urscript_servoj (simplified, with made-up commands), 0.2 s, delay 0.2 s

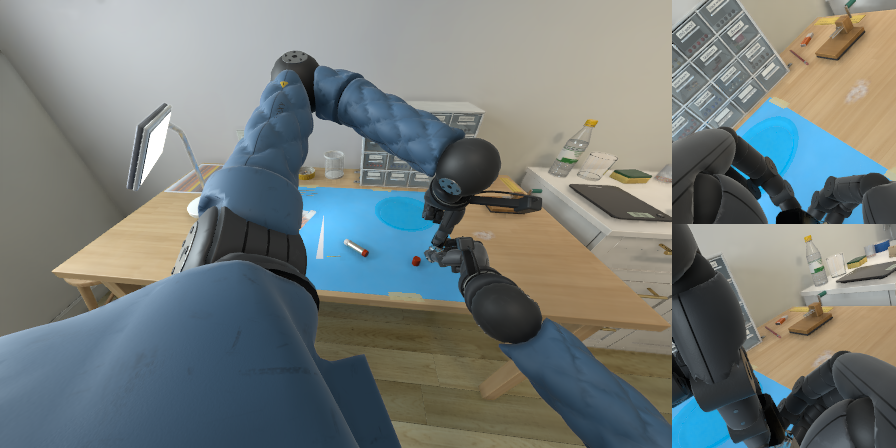R joints 83 -15 -88 79 -158 44 -56, 478 350 113, -15 83 -54, 98 17 0, 23, tips 16 26 124, 25 66 124, 6 66 124, -14 43 56. L joints -25 118 42 135 72 -91 118, 473 359 156, 0 -1 -100, -61 -79 0, 5, tips 16 -31 123, 25 -60 124, 6 -45 63, -14 -42 56. Torso joints 202. Camera 152 84 474, 24 74 -62, 95 -31 0
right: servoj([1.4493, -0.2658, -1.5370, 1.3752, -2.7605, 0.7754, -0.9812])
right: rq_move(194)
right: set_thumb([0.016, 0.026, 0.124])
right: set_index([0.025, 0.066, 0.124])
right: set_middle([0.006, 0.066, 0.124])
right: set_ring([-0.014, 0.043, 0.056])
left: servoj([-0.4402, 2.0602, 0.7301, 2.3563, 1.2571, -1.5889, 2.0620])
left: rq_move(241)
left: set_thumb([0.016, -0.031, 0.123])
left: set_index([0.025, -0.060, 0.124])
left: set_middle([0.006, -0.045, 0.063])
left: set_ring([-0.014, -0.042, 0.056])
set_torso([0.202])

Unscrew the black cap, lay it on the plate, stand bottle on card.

right: servoj([1.4542, -0.2670, -1.5352, 1.3783, -2.7562, 0.7805, -0.9823])
right: rq_move(233)
right: set_thumb([0.024, 0.067, 0.105])
right: set_index([0.023, 0.045, 0.116])
right: set_middle([0.006, 0.047, 0.116])
right: set_ring([-0.013, 0.043, 0.056])
left: servoj([-0.4710, 2.1339, 0.7633, 2.3118, 1.3496, -1.6614, 2.2233])
left: rq_move(255)
left: set_thumb([0.021, -0.048, 0.118])
left: set_index([0.024, -0.043, 0.117])
left: set_middle([0.006, -0.045, 0.064])
left: set_ring([-0.013, -0.042, 0.057])
set_torso([0.201])
